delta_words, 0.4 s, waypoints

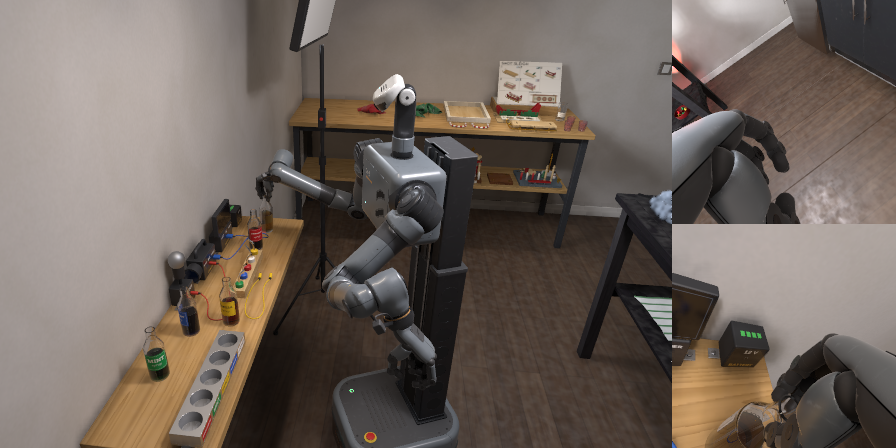R -291 920 1882, -3 100 2, -68 -3 74, 19, tips 17 28 123, 25 64 124, 6 64 125, -14 43 56. L 161 834 788, -24 96 -11, -95 -21 23, 10, tips 17 -28 108, 26 -65 109, 6 -44 75, -13 -41 67. Base. Camera 1084, 0 49 87, 100 -1 0

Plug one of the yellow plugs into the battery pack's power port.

R down 4 tipaway 0 close 14t502517495i499492498m500493497r500500501 L right 1 near 1 tipaway 0 open 1t500500500i500500500m500500500r500500500 B500500500
